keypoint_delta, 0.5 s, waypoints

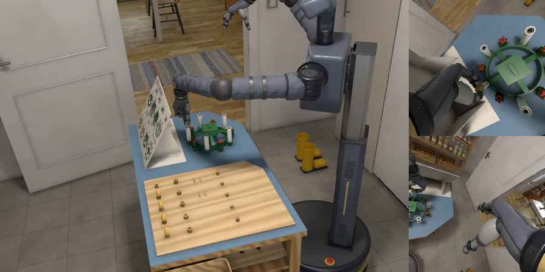R 104 680 2013, 0 100 0, -93 0 36, 96, tips 15 -12 123, 21 106 124, 4 106 125, -13 107 122, -28 104 102. L -161 1037 1754, 7 90 -43, 17 -43 -88, 13, tips 16 -33 124, 24 -60 125, 6 -62 125, -10 -40 59, -21 -40 54. Base. Camera 1161, -4 54 84, 100 8 0

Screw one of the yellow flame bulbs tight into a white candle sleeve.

R500500500 L550501483385504551424493516t500492498i500502499m500504498r500499497l500499498 B500500500
